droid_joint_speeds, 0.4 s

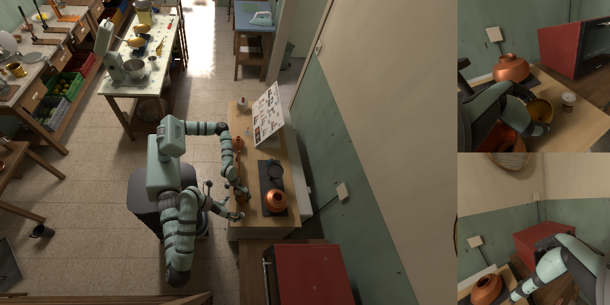R joints 21 100 52 143 -147 135 -93, 362 -321 366, 73 30 -61, 39 -92 2, 81, tips 13 -10 103, 18 89 104, 3 90 105. L joints 94 22 -80 99 58 -62 127, 451 -196 64, -15 -55 -82, -97 26 0, 44, tips 13 -10 104, 18 -68 105, 3 -66 105. Torso joints 194. Base. Camera 259 -603 1245, 12 53 -84, 98 -17 4

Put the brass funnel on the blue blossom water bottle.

[0.00, 0.01, 0.00, 0.00, 0.00, 0.00, 0.00, 0.00, 0.000, 0.000, 0.000, 0.000, 0.000, 0.000, 0.000, 0.000, 0.000, 0.26, 0.20, 0.10, 0.22, 0.34, -0.23, 0.19, 0.64, 0.000, 0.000, 0.000, 0.000, 0.000, 0.000, 0.000, 0.000, 0.000, -0.001, 0.000, 0.000, 0.000]
